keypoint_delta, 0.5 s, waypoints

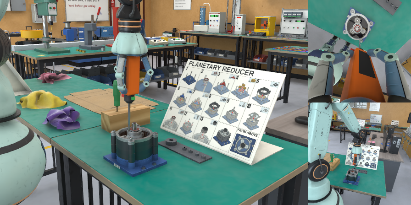R -67 201 865, -2 100 0, 62 1 -78, 40, tips 0 -24 145, 24 16 146, -27 14 145. Base. Camera 452, 0 27 96, 100 0 0

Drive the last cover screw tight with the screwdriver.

R502499498511501487491500509t500513494i459489474m538486478 B500500500
